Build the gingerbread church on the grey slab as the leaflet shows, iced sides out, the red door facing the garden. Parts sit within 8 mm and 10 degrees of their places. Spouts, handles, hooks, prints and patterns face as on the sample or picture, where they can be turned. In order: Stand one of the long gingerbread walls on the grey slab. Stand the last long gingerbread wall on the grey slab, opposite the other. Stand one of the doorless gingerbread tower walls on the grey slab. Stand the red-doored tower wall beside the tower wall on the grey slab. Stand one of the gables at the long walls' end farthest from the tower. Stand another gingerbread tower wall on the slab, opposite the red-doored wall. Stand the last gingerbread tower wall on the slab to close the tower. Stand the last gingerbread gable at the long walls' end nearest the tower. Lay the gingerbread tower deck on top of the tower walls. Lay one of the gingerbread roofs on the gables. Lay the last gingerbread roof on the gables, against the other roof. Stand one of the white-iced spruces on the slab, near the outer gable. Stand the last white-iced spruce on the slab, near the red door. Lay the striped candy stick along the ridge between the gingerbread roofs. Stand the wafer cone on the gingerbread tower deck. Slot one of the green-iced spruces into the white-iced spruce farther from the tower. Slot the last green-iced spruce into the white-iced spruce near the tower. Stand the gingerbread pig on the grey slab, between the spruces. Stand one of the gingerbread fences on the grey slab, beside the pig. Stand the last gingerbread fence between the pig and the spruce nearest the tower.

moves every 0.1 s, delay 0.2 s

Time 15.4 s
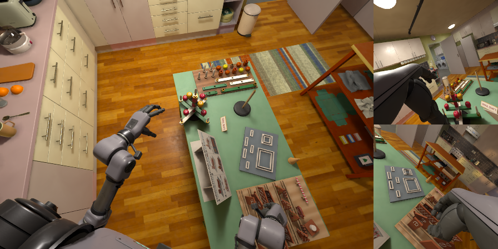C568 R589696228492600498592508539022t515529625i522565625m505565625r489540566l473537560e525642149 L469651312544582536476549416096t515512623i526395624m505394625r484394622l460398603e417644202 E523568

B503454558
B503457555
B502459552
B502461550
B502464546
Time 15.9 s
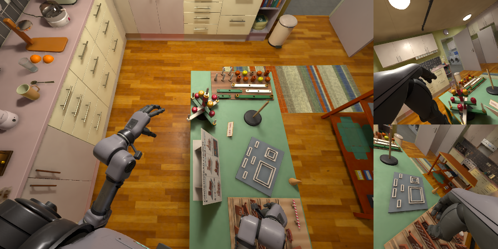C568 R590696227492600498592508538022t515529625i522565625m505565625r489540566l473537560e526642148 L470651312544582535476549416096t515512623i526395624m505394625r484394622l460398603e417644202 E523568

B502467542
B501470538
B501472535
B501475531
B501479527
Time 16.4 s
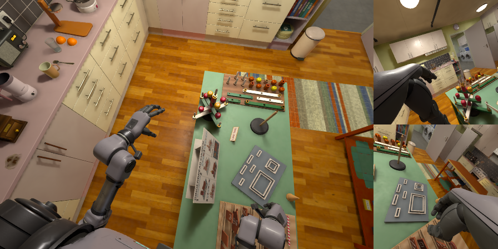C569 R585700227492600498592508538022t515529625i522565625m505565625r489540566l473537560e522646149 L465655312544582535476549416096t515512623i526395624m505394625r484394622l460398603e413648201 E523568

B500482523
B500485520
B500487516
B500491511
B500494507
